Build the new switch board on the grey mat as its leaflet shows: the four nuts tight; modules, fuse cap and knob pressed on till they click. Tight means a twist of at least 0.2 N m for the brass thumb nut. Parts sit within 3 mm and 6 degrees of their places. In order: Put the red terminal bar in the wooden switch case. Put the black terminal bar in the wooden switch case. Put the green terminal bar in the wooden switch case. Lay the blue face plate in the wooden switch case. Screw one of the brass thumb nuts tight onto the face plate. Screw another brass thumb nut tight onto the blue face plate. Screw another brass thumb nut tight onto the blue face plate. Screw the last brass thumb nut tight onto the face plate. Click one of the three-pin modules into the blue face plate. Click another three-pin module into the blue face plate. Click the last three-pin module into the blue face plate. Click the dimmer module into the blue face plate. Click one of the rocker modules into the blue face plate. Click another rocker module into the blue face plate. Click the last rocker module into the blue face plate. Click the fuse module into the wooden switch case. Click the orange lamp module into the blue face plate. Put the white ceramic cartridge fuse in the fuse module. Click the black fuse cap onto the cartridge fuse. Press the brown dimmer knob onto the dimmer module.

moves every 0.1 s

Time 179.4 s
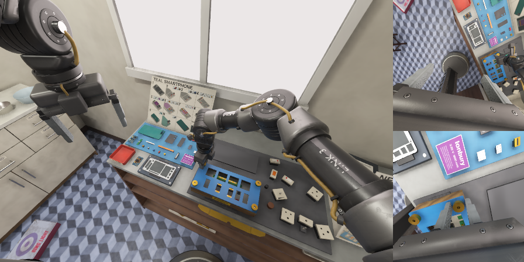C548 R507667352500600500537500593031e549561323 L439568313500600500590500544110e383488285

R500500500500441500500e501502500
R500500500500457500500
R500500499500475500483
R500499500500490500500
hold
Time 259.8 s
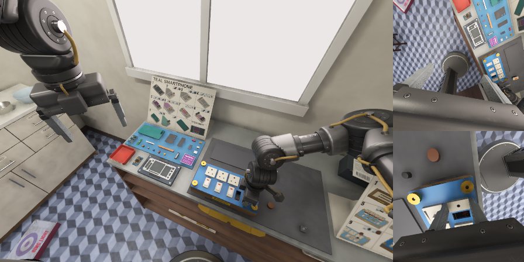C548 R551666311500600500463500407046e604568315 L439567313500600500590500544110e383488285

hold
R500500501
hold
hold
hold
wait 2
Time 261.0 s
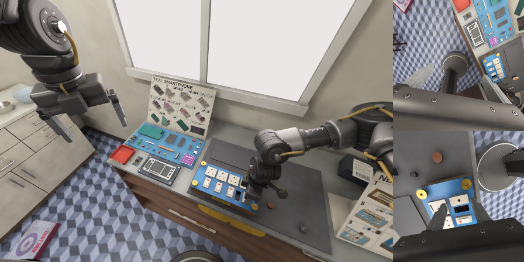C548 R552658312500600500463500407061e606563315 L439568313500600500590500544110e383488285

R520483514500502500500
R536495526500504500500
R548503535500505500500
R557508542500506500500e532496479
R559509544500506500500e527496481
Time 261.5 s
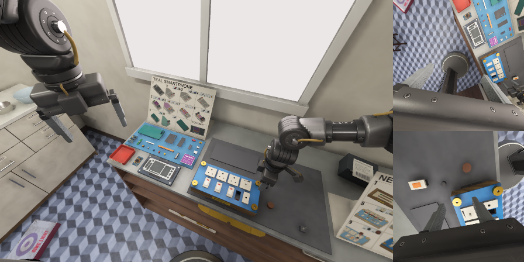C548 R572657327500600500456500410061e619558308 L439567313500600500590500544110e383488285

R558509544500506500500e520497485
R554509540500506500500e512500491
R543511532
R530514522501503500500
R516516512
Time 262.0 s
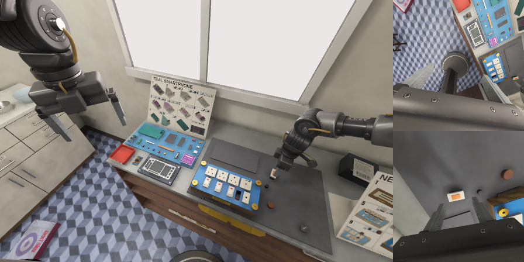C548 R593662343499600500449499414061e625558304 L439567313500600500590500544110e383488284

R505517504
R500512500
hold
hold
hold
hold
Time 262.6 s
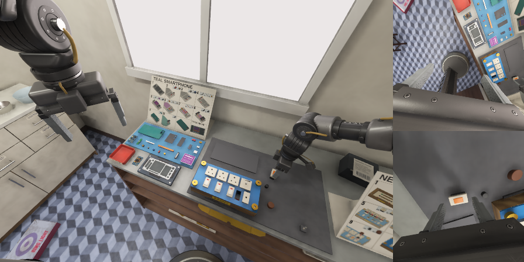C548 R594666344500600500449500414061e624562304 L439567313500600500590500544110e383488285

R500504500
R499508500
R499513500
R499514500
R500514500
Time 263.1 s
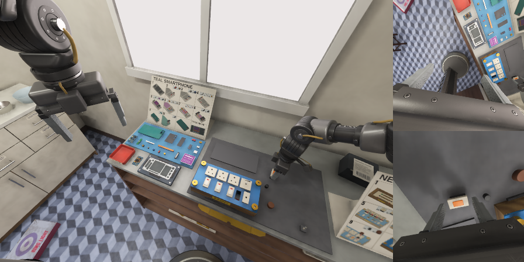C548 R593671344500600500449500414061e623564304 L439567313500600500590500544110e383488284

R500510500
R500506500
hold
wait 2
R500500500500500500477
hold
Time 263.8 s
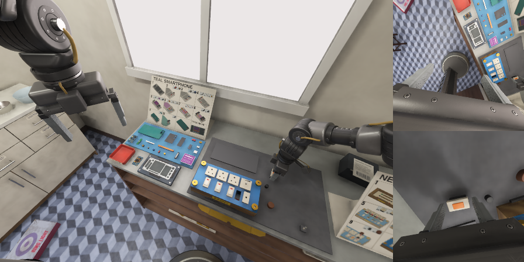C548 R593673344500600500449500414061e622566304 L439567313500600500590500544110e383488285

hold
hold
hold
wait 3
R500492500
R500482499
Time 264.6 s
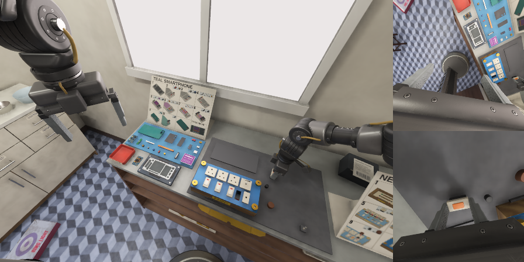C548 R593671344500600500449500414046e622566304 L439567313500600500590500544110e383488284

R496465498
R489455494e508470497
R474455486500498500500e502471502
R460464476499496499500
R446479468499495499500
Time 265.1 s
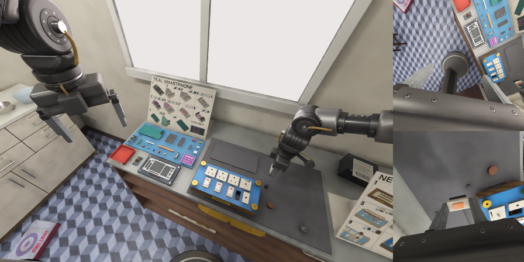C548 R585655339500600501451501413046e624555304 L439568313500600500590500544110e383488285

R438488465499494500500
R434495463499494500500e466501524
R434495463499494500500
R439496466500495500500
R446498469500495501500
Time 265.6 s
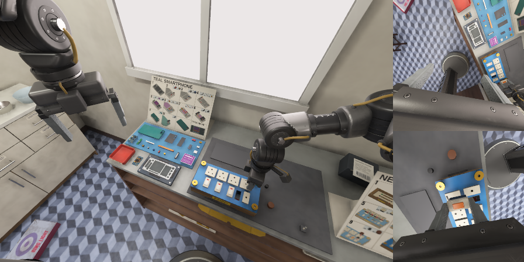C548 R554650321501600500459501409046e608555315 L439567313500600500590500544110e383488284

R462509478
R477520486499498500500
R491525494
R497522498
R500513500
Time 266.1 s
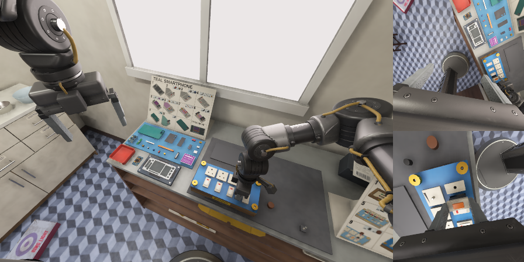C548 R543659314501600499462500407046e597563318 L439567313500600500590500544110e383488284

hold
hold
hold
hold
R500503500
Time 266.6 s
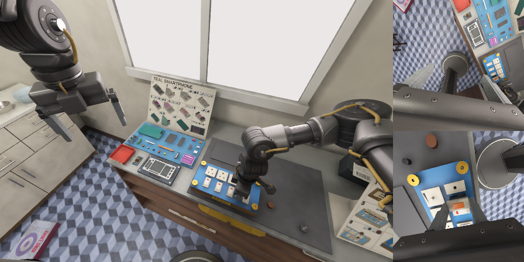C548 R543659314501600500462500407046e597564318 L439567313500600500590500544110e383488285

R500506500
R500510499
R500511500
R500511500
R500510500
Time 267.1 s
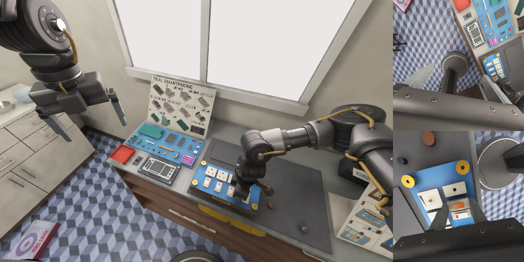C548 R543664315501600500462500407046e597567318 L439567313500600500590500544110e383488285

R500510500
R500510500500499501500
R500510500e499503499
R500510500e499504499
R500508500500500500500
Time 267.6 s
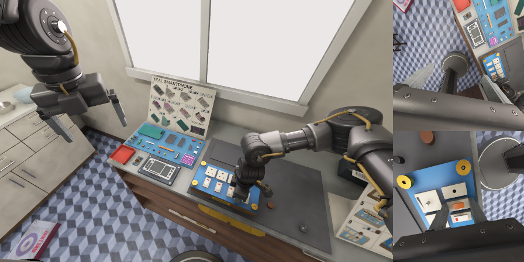C548 R543667315500600500463500407046e597569318 L439567313500600500590500544110e383488285

hold
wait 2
R500503499
R500499499
R500498499
hold
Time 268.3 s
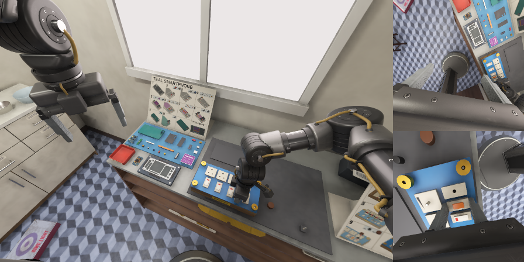C548 R543666314500600500463500407046e597569317 L439567313500600500590500544110e383488284

hold
R500499499500500500514
R499499499500500500503
hold
hold
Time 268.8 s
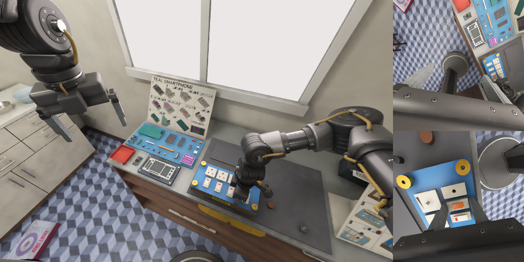C548 R543666314500600500463500407049e597569318 L439567313500600500590500544110e383488285

R500500500
hold
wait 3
R500496500
R501490500
R501480500
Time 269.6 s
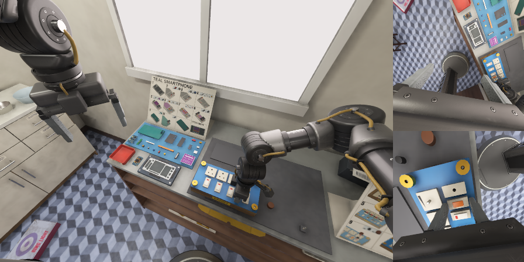C548 R543664314500600500463500407049e597568318 L439567313500600500590500544110e383488285

R502473498500500500471
R509475494500498500500
R519482490500496500500
R535494483500494500500
R549503476499492500500e546499476
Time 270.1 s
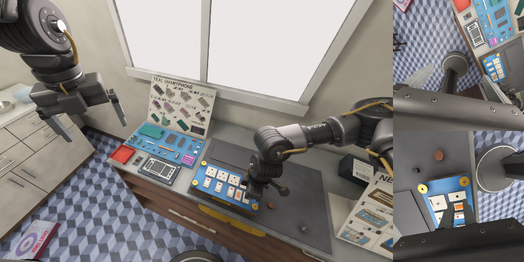C548 R550655311500600501467500405020e605561316 L439567313500600500590500544110e384488285

R560509471499490500500e555502466
R565511468500488500500
R565511467500488500500
R565511467500488500500
R563510468500488500500
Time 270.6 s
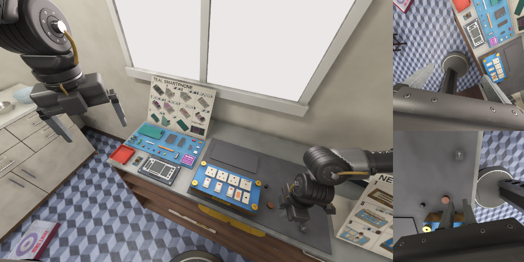C548 R584661295500600500488500401020e635563293 L439568313500600500590500544110e383488285

R560510469500489500500
R551508474500490499500e536495441
R539508481500493499500e525494455
R523509489500495500500
R510511496
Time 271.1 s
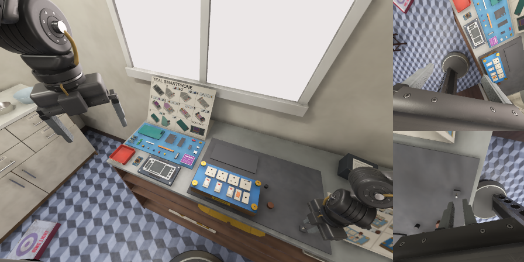C548 R604665285500600500501500400020e652562268 L439568313500600500590500544110e383488285

R502509499
hold
hold
hold
R501503501
